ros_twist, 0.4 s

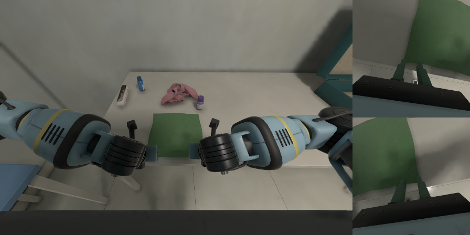R 401 -98 66, 44 -2 -90, -3 -100 1, 29. L 395 114 64, 43 0 -90, -1 -100 0, 29. Base. Head 0 49. Camera 195 0 501, 66 0 -75, 0 -100 0

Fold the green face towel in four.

right_twist: {linear: {x: 0.000, y: 0.000, z: -0.010}, angular: {x: -0.01, y: 0.00, z: 0.00}}
right_gripper: {position: 0.029}
left_twist: {linear: {x: 0.003, y: -0.001, z: -0.008}, angular: {x: 0.00, y: 0.00, z: 0.00}}
left_gripper: {position: 0.029}
cmd_vel: {linear: {x: 0.000, y: 0.000}, angular: {z: 0.000}}
head: {pan: 0.00, tilt: 0.00}
